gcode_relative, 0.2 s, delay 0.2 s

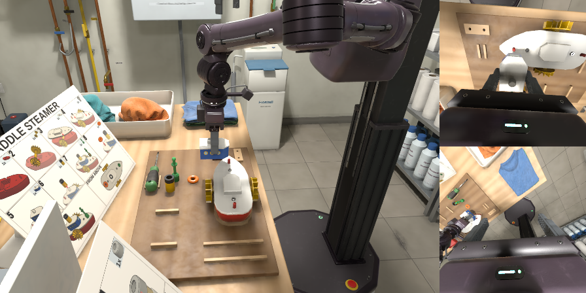R 396 -152 437, 0 0 -100, -53 -85 0, 110. L 460 175 136, 0 0 -100, 3 100 0, 54. Base. Camera 498 950 615, -6 -84 -53, -100 7 0

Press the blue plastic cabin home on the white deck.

T2 G91 G1 X-8.7 Y20.0 Z2.9 A-0.2 B0.1 C16.8 S44.0
